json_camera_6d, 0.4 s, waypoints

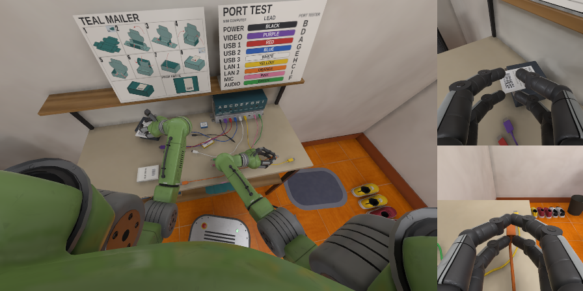R 258 55 721, 92 -7 39, 27 83 -49, 0, tips 18 -3 146, 18 6 146, -18 10 148, -18 -7 147. L -341 -93 697, -78 -11 61, 47 -75 46, 13, tips 18 15 146, 18 -14 147, -18 -14 147, -18 15 147. Base. Camera 732, 0 -52 -85
{"right": {"position": [0.258, 0.055, 0.721], "rotation": [0.292, -0.552, -0.781, 0.267, 0.831, -0.487], "gripper": 0.000, "thumb": [0.018, -0.003, 0.146], "index": [0.018, 0.006, 0.146], "middle": [-0.018, 0.010, 0.148], "ring": [-0.018, -0.007, 0.147]}, "left": {"position": [-0.341, -0.093, 0.697], "rotation": [-0.413, -0.647, -0.640, 0.468, -0.754, 0.461], "gripper": 0.013, "thumb": [0.018, 0.015, 0.146], "index": [0.018, -0.014, 0.147], "middle": [-0.018, -0.014, 0.147], "ring": [-0.018, 0.015, 0.147]}, "base": [0.000, 0.000, 0.000]}

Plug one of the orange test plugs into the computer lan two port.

{"right": {"position": [0.279, -0.083, 0.721], "rotation": [0.113, -0.533, -0.839, 0.610, 0.703, -0.365], "gripper": 0.000, "thumb": [0.018, 0.025, 0.126], "index": [0.018, -0.035, 0.115], "middle": [-0.018, -0.034, 0.115], "ring": [-0.018, 0.036, 0.114]}, "left": {"position": [-0.340, -0.093, 0.697], "rotation": [-0.413, -0.648, -0.640, 0.468, -0.754, 0.462], "gripper": 0.013, "thumb": [0.018, 0.015, 0.147], "index": [0.018, -0.015, 0.147], "middle": [-0.018, -0.015, 0.147], "ring": [-0.018, 0.015, 0.147]}, "base": [0.000, 0.000, 0.000]}
